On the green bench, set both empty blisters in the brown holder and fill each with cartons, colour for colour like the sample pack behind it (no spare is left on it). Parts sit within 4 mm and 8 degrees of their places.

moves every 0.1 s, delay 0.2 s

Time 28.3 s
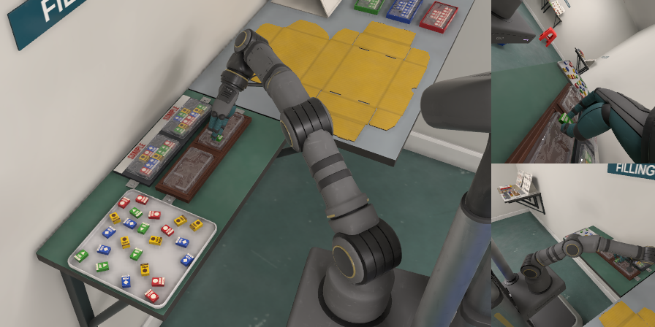C546 R486744515476596484458475413004t513528604i513552606m505537556e531698474

R503502498
R502502498499500499500
R500503499498500497500
R498503498
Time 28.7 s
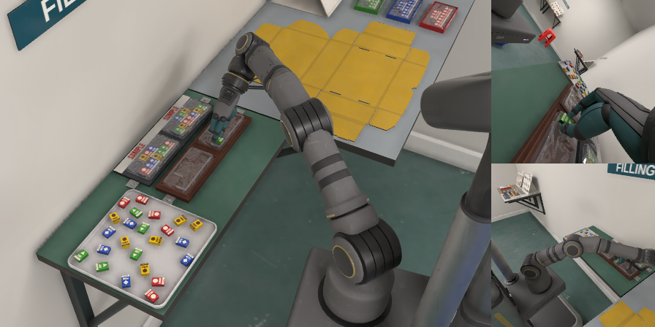C546 R486745515475595483458474413004t513528604i513552606m505537556e531698474

R497502497t500504499i500495498
R498500497500500499500t500501500i500498500
Rt500499500i500501500
Rt500499500i500502500
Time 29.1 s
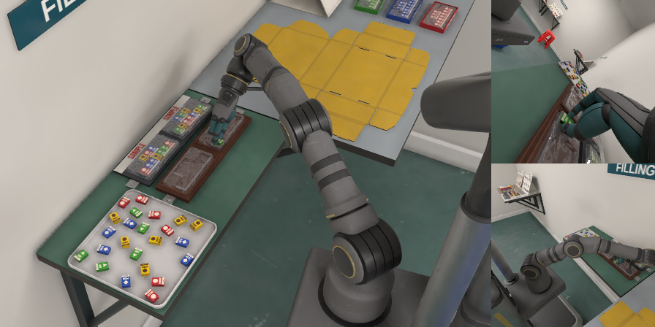C546 R486746514478596482458474413005t513527605i513552605m505537556e531698474

Rt500498500i500502500
Rt500498500i500503500
Rt500496500i500504500
Rm500500502
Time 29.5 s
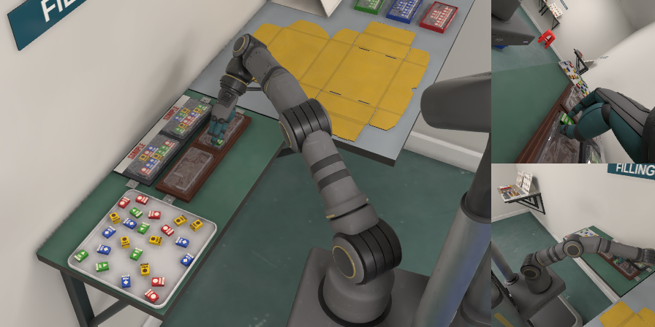C546 R486746514478596482457474413008t512525605i513555606m505537556e531698474

hold
hold
Rm500500502
Ri499499500
Rm500500502
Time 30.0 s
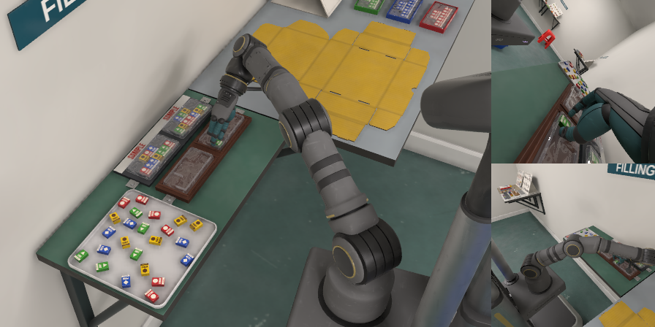C546 R486746514478596482457474413013t512522605i513558606m505536559e531698474

Ri500499500m500500502
hold
Rm500500502
R499499500m500500502
R499494500
R499488499
R497486492500502500500
R493489483501505499500
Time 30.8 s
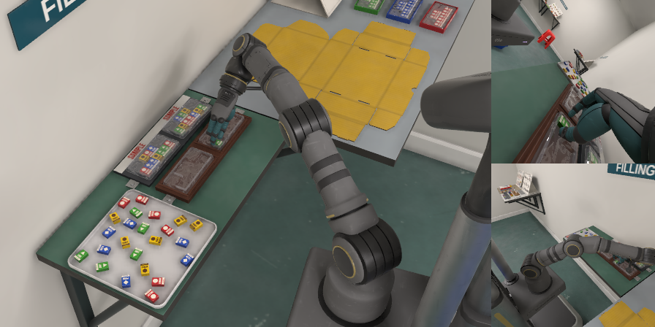C546 R485743514478596482457474413012t512522605i513557606m505536562e531698474

R487492468502510497500
R483494455503513496500
R479496442503517495500
R476498435503519495500
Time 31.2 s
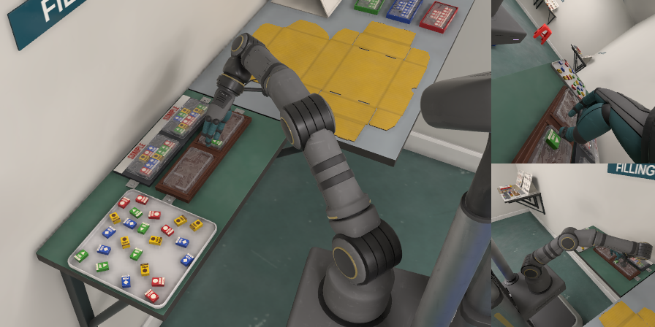C546 R482741505479597486448477418012t512522605i513557606m505536562e531686463

R474499430502520494500
R473499429502521494500
R473500429501521493500
R473500430501521493500
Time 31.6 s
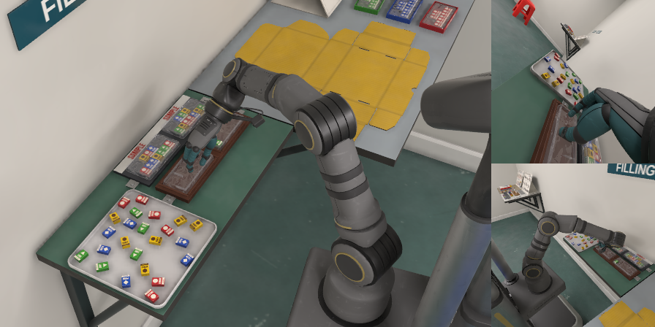C546 R473741481483598494429484432012t512522605i513557606m505536562e538671443

R473500430501521493500
R473500430501521494500
R473500430500521494500
R473502432500521494500
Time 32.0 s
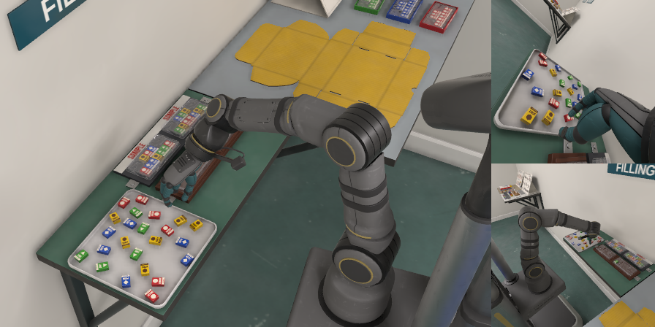C546 R465741456491600499412492452012t512522605i513557606m505536562e548665430

R475506438499519495500
R477510446499516496500
R483512459499513497500
R488511471499509498500
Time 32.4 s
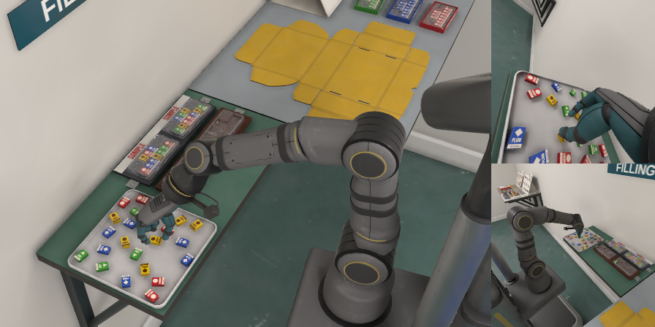C546 R456743434498600501404498474012t512522605i513557606m505536562e551665425

R493507484499505499500
hold
hold
hold
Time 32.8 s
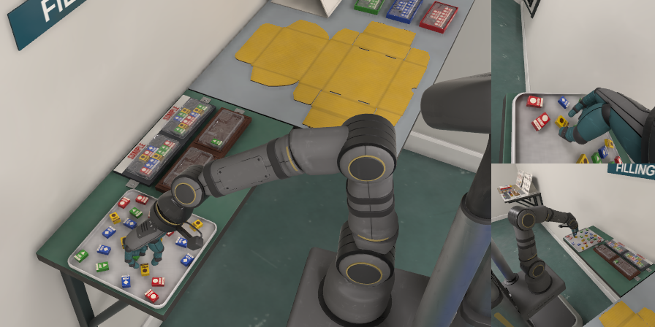C546 R453746426500600500402500482012t512522605i513557606m505536562e549665425

hold
hold
hold
R500500502
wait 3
R499503500
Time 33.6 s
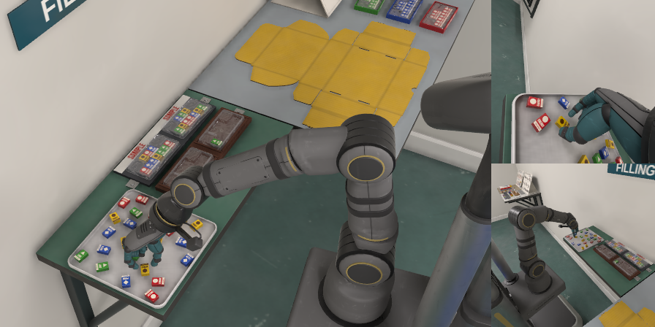C546 R453746426500600500402500482012t512522605i513557606m505536562e548665425

R499507500500501500500
R499510500
R499509501
hold
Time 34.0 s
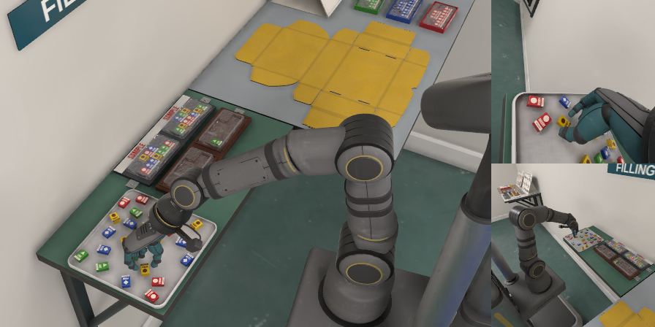C546 R453748426500600500402500482012t512522605i513557606m505536562e547665425

hold
hold
Rt500503500i500496500
Rt500506500i500494500
Ri500494500
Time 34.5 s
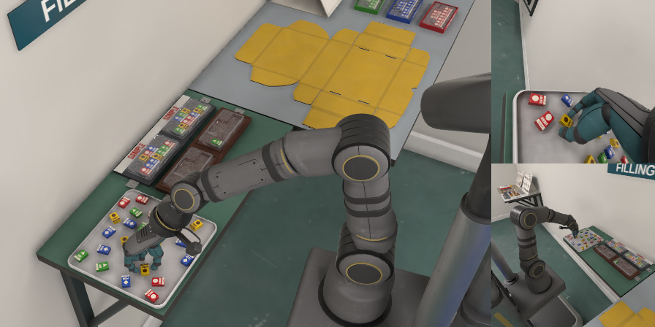C546 R453749426500600500402500483012t512522605i513557606m505536562e547665425

Rt500505500i500494500
Rt500502499i500496499
Rt501506498i501493497m500500498
Rm500500497
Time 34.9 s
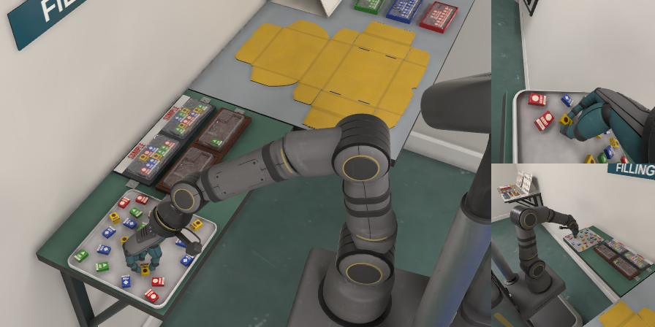C546 R453749426500600500402500483005t512526605i513552606m505536562e547665425

Rt501508498i501493498
Rm500500497
hold
hold
